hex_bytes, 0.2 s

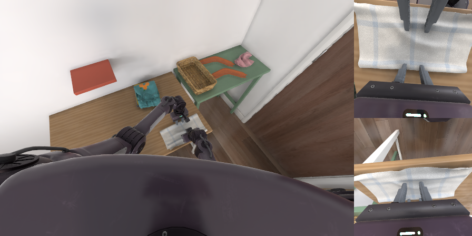R 65 786 292, -20 90 39, -89 0 -46, 33. L 18 788 384, 4 100 -8, -89 0 -46, 34. Base. Camera 813, 0 88 47, 100 0 0

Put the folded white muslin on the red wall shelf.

83480B870800800800B3E7F4808882800800800B1A800800800
